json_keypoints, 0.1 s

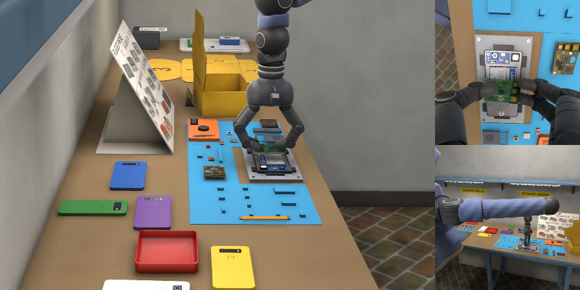R 746 -392 46, -1 1 -100, 97 24 0, 36, tips 0 -30 158, 15 28 160, -15 29 160. Base. Camera 514 1229 622, 20 -92 -33, -97 -22 3
{"arm": {"points": [747.1, -393.3, 165.6, 719.1, -399.0, 45.7, 773.4, -385.4, 45.4], "thumb": [0.0, -29.6, 158.4], "index": [15.2, 28.4, 160.0], "middle": [-15.2, 29.4, 160.0]}, "base": [0.0, 0.0, 0.000]}

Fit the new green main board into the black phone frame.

{"arm": {"points": [755.6, -430.5, 162.9, 735.9, -436.1, 42.9, 775.5, -424.4, 42.9], "thumb": [0.0, -25.0, 156.6], "index": [15.2, 24.5, 158.7], "middle": [-15.2, 24.6, 158.2]}}
